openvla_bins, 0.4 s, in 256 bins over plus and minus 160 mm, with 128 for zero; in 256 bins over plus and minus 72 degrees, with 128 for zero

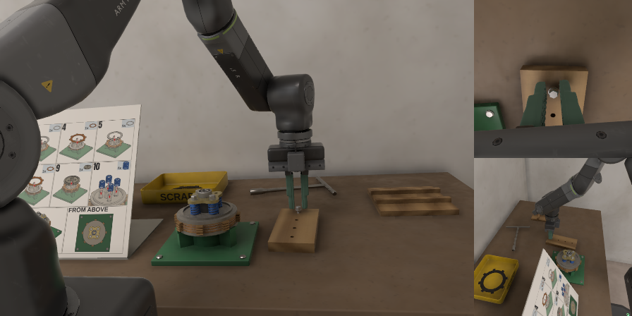R 128 92 804, 8 97 21, 99 -5 -15, 15. Base. Camera 1128, -8 -97 -21

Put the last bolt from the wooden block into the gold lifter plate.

128 124 127 128 128 128 1 128 128 128
